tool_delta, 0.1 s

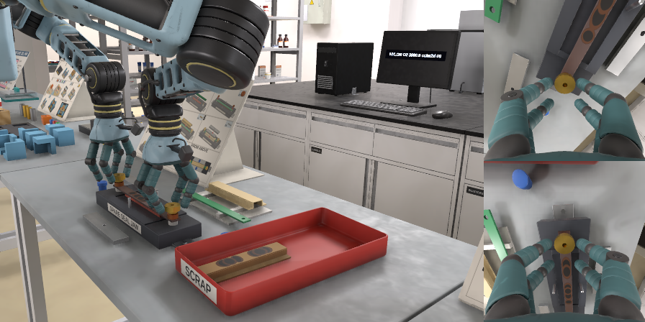R -141 312 831, 0 100 0, -82 0 -58, 34, tips 19 -25 131, 19 25 131, -19 24 131, -19 -24 131. L -297 313 1015, 0 100 0, -43 0 -90, 33, tips 18 25 131, 19 -24 131, -19 -24 131, -19 24 131. Base. Camera 1232, 0 27 96, 100 0 0

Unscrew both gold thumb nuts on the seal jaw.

R505488499501500586499t500500500i500500500m500500500r500500500 L505488499500500586501t500499500i500501500m500500500r500499500 B500500500
